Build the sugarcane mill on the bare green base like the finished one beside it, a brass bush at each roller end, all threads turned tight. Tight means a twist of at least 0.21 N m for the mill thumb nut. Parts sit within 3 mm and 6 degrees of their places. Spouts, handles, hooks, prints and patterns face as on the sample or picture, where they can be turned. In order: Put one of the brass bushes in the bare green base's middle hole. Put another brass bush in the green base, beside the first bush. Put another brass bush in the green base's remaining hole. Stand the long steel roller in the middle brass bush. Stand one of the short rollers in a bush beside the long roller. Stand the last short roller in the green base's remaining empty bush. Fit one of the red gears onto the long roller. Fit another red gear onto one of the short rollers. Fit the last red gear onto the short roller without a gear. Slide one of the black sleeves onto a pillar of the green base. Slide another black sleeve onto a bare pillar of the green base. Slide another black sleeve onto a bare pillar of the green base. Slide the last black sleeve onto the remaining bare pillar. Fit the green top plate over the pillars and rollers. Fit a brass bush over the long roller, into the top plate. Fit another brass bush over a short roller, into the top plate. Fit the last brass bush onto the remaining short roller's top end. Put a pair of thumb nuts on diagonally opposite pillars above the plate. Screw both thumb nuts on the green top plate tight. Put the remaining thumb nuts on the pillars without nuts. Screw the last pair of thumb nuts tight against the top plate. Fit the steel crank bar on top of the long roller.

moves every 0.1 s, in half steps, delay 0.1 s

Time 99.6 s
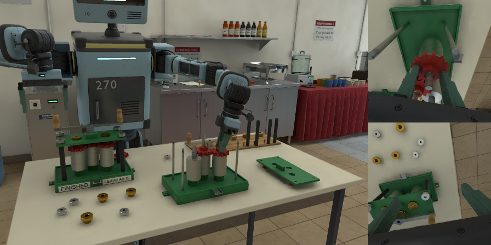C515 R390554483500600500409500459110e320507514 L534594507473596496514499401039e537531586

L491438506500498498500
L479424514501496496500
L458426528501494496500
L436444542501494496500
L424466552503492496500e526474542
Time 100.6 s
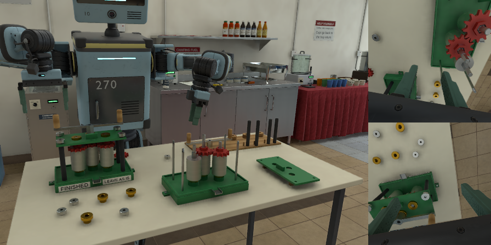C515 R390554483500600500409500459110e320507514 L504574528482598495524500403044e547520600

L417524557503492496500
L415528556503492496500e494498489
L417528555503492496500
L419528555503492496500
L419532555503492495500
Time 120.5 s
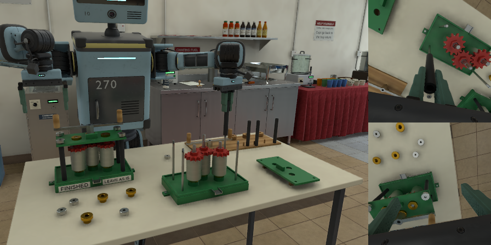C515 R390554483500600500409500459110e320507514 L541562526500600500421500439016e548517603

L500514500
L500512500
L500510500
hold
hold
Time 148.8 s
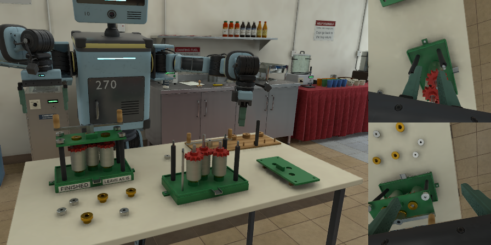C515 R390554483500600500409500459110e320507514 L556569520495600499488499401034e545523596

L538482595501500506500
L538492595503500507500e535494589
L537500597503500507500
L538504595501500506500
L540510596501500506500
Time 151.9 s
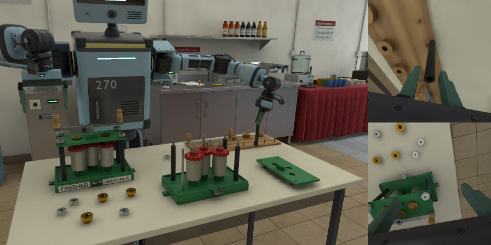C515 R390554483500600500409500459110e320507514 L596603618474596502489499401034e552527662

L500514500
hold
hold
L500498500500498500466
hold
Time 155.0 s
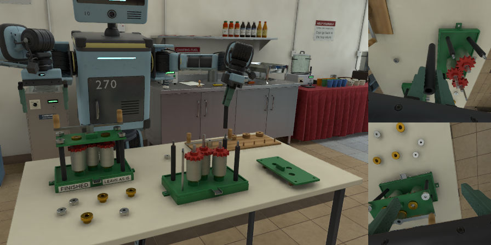C515 R390554483500600500409500459110e320507514 L539558540474597495519500402017e553521618

L440470414498492502500
L440472414498492500500
L440476416500490500500
L440476416500490500500
L440480414498492500500
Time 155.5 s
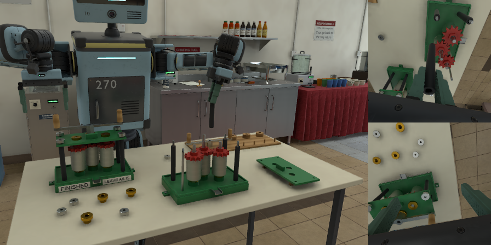C515 R390554483500600500409500459110e320507514 L522551517474596493527500404017e544517595

L440482414498492500500
L438486414500490500500
L438490414500490500500
L440500416498492500500
L444512423498492498500
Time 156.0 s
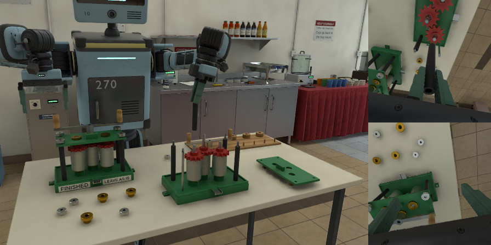C515 R390554483500600500409500459110e320507514 L505548493475596491535500406017e524513573

L459530441498494498500
L473542460498496500500
L489544482
L497532495500498500500
L500518500
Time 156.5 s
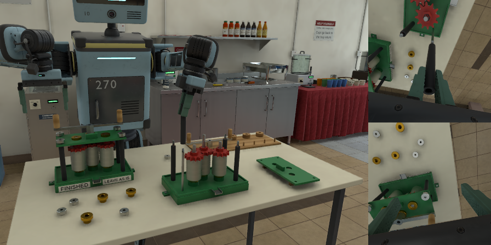C515 R390554483500600500409500459110e320507514 L499557484476597489539499408017e514516566

hold
hold
hold
L502504500
L502508500
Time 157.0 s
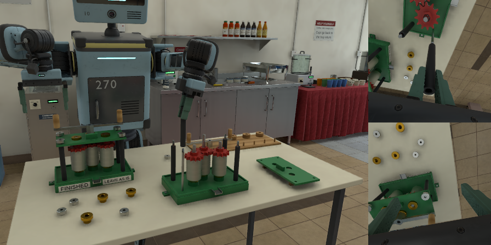C515 R390554483500600500409500459110e320507514 L499558483476597489539499408017e514517566

L500512500
L500514500
L500514500
L500514500
L500514500
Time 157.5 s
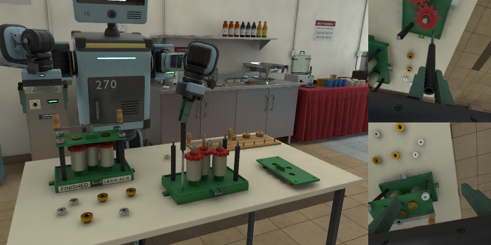C515 R390554483500600500409500459110e320507514 L498562483476597490539500408017e515519566

L500514500
L502512500
L502510500
hold
hold
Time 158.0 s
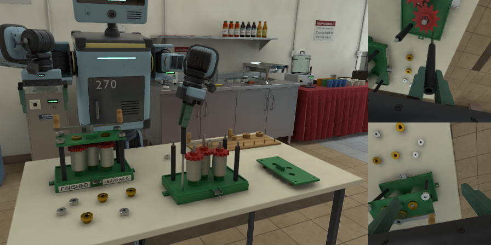C515 R390554483500600500409500459110e320507514 L499565484476597489539500408017e515520566

hold
L500516500
L500538500
L500562500
L500576500
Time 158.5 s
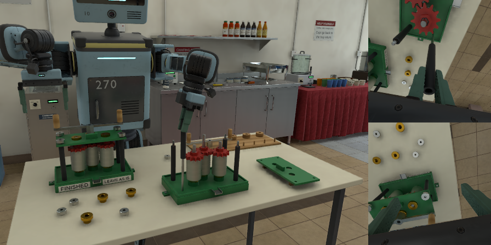C515 R390554483500600500409500459110e320507514 L499572484476597490539500408017e516524566

L500586500
L500584500
L500578500
L500568500
L500550500
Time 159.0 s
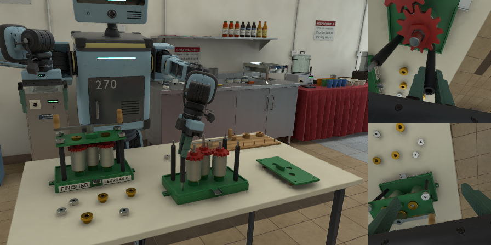C515 R390554483500600500409500459110e320507514 L499594484476596490539500408017e514535566

L500536500
L500522500
L500512500
hold
L500500500
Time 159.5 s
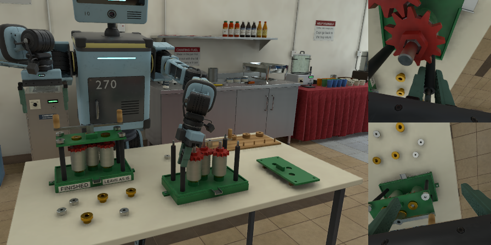C515 R390554483500600500409500459110e320507514 L499600483476596489539499408017e513538566

hold
hold
L500500500500500500512
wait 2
L500500500
L500490500
L500472500
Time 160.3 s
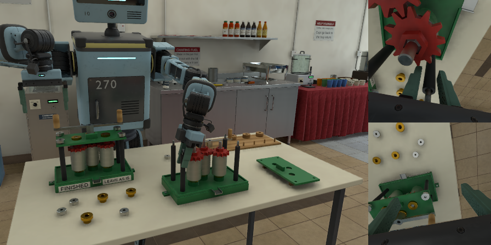C515 R390554483500600500409500459110e320507514 L499599484476596489539500408029e513538566

L500448500
L500428500500498502500
L516422501500490502500
L540434502499482504500
L565454503497474505500
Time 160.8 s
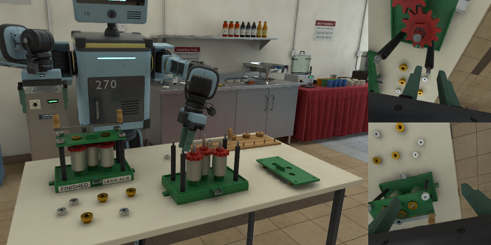C515 R390554483500600500409500459110e320507514 L503582484475596487545499411029e518529568

L589476506497468504500
L598492508497466504500
L600502508497464505500
L598510512497466505500
L597516516495464503500
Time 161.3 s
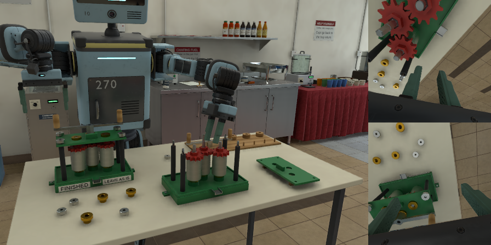C515 R390554483500600500409500459110e320507514 L528579486477594477571500430029e526529574

L596520520495464503500
L593524525495466503500
L590526529495464503500
L587526532493464503500
L587526536493466503500
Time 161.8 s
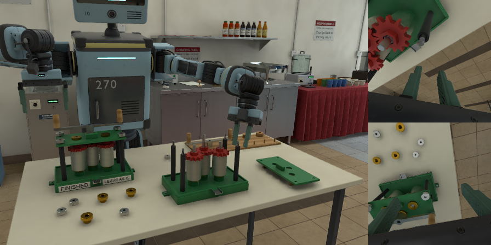C515 R390554483500600500409500459110e320507514 L554586492483592465590500457029e535532584

L585528544494466501500
L582530547494464501500
L579532553494464501500e537510557
L574532556494466501500e535508560
L573534562494466501500
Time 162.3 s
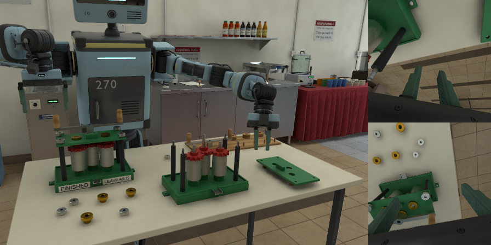C515 R390554483500600500409500459110e320507514 L576594506495590456599500489029e545536599

L573538564494464501500
L572536568494464499500
L568540567496466499500
L564544566496468499500
L555546558494470499500
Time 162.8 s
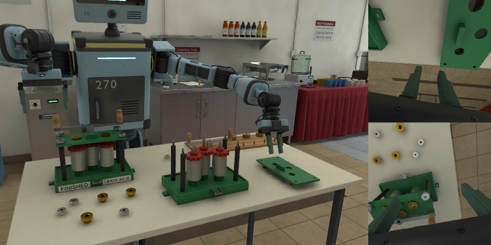C515 R390554483500600500409500459110e320507514 L595605524510588453598501522029e551540614

L543546548494476499500
L527542530498484500500
L514534513500490500500
L504522503
L500510500
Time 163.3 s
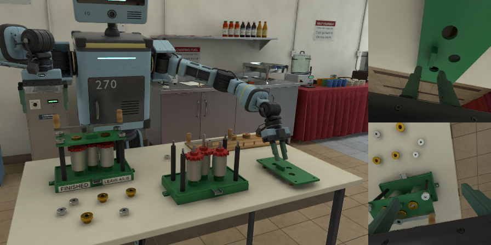C515 R390554483500600500409500459110e320507514 L602615531517586453593501536029e551544618

hold
hold
hold
L500518500
L500536500500500498500
L500538500
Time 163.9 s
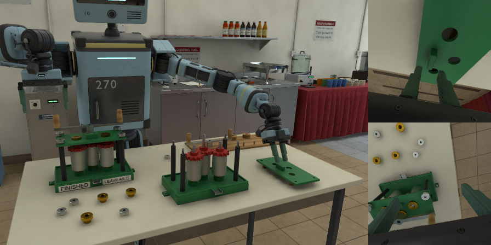C515 R390554483500600500409500459110e320507514 L602618531517587453594501535029e550546616

L500526500
L500514500
L500504500
hold
L500500500498500500471
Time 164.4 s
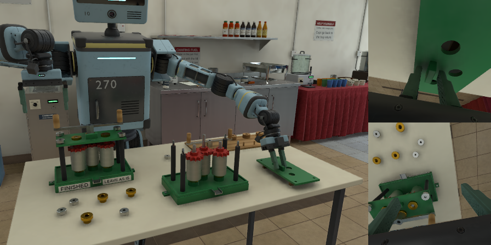C515 R390554483500600500409500459110e320507514 L601623531518586453593500536029e549548615

hold
L502500500500500500500
hold
L500500500
hold
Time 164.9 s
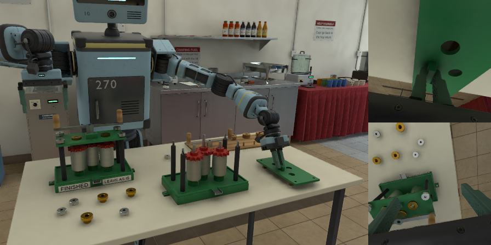C515 R390554483500600500409500459110e320507514 L602623531518586452593501536012e549548615

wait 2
L500482500500498500500
L500460500500496500500
L499428496500490500500
L493406496500482498500
L485396495498478498500
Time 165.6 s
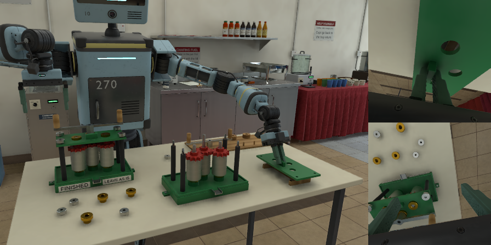C515 R390554483500600500409500459110e320507514 L601613531520587454591501541012e552541620

L477398491498474500500
L466404485500472500500
L457408479500468498500
L450418475500466498500e501466486
L444428472498466500500e499470475
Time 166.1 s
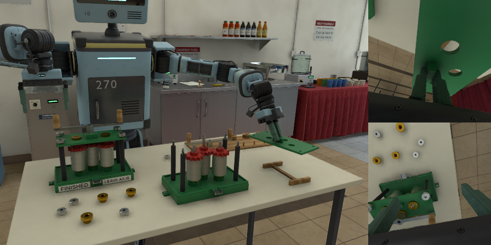C515 R390554483500600500409500459110e320507514 L593587527532587461576501565012e554530622

L439440471498466500500e495476466
L435450470500466500500
L433456470500466498500
L433466470500468498500
L431472470500468500500
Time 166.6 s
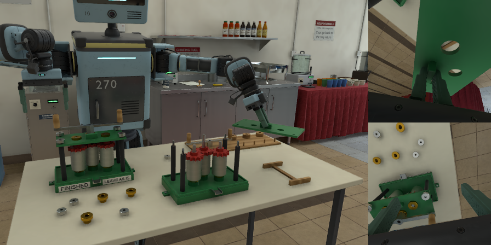C515 R390554483500600500409500459110e320507514 L576574520543586474551501586012e551526610

L431474470500466500500
L430478471502466500500
L430482471502466500500
L431484470500466498500
L429486469500466498500
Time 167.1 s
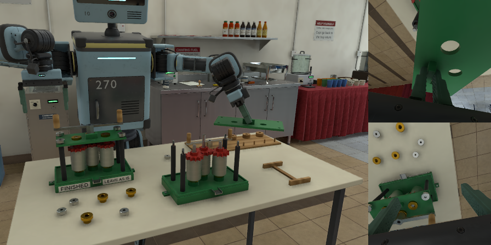C515 R390554483500600500409500459110e320507514 L558569512548587490520501598012e542524592

L428486471500466500500
L430488473500466500500
L430490471502466498500
L428494471502468498500e434490435
L428500471500468500500e432482441
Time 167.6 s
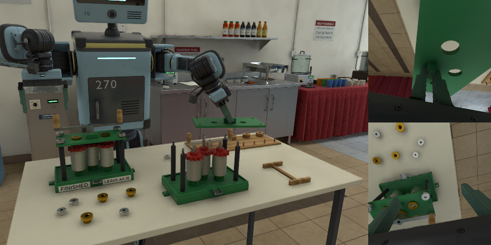C515 R390554483500600500409500459110e320507514 L539566504549587507486500599012e527523574

L434506474500470500500e431488447
L447514479502474498500e435502460
L464526487502482498500e451514470
L483530494502490500500e475516485
L494524499e491512496
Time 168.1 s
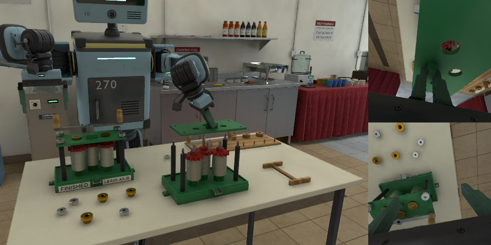C515 R390554483500600500409500459110e320507514 L525571498547586518463500593012e513524564

L500510502e496506499
Le498502500
hold
hold
L500502500502498500500
